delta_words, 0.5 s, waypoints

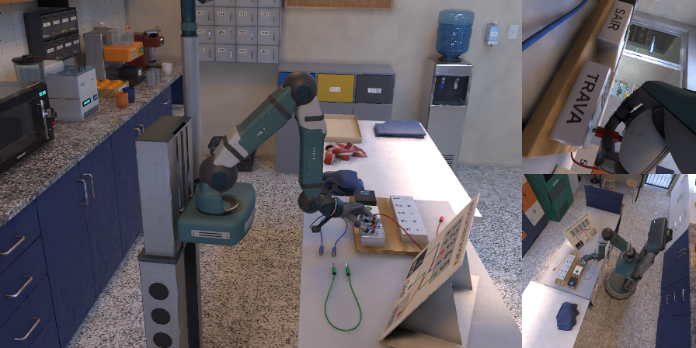R 374 782 1461, 76 47 -45, 55 -11 83, 1, tips 15 35 106, 19 56 108, 7 45 62. Base. Camera 855, 0 38 93, 100 -1 0

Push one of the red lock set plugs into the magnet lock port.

R left 1 down 14 near 1 tipaway 0 close 1t504519488i504482487m500500500 B500500500
